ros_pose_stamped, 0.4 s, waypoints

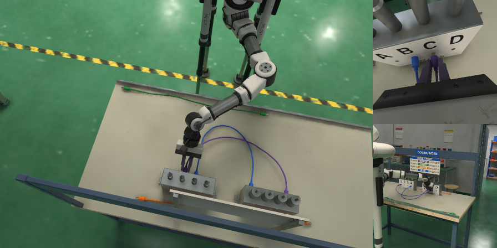R 975 -81 923, 68 -1 -73, 1 -100 2, 17. Base. Camera 1310 -17 2149, -40 -8 -91, -22 98 1
pose: {position: {x: 0.9750, y: -0.0813, z: 0.9229}, orientation: {x: 0.930, y: 0.007, z: 0.367, w: 0.009}}
gripper: {position: 0.0166}
base: {forward: 0.0000, left: 0.0000, turn_left: 0.000}

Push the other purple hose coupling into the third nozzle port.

pose: {position: {x: 0.9909, y: -0.0811, z: 0.9219}, orientation: {x: 0.929, y: 0.006, z: 0.369, w: 0.010}}
gripper: {position: 0.0000}
base: {forward: -0.0001, left: 0.0001, turn_left: 0.000}
